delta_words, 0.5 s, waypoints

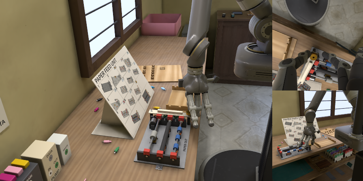R 208 605 945, 0 100 -3, 12 -3 -99, 35, tips 0 -34 177, 30 124 157, 0 25 178, -30 124 157. Base. Camera 686, -3 46 89, 100 6 0

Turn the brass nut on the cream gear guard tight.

R left 29 up 1 away 10 tipaway 0 close 7t500507498i500500500m500500500r500500500 B500500501
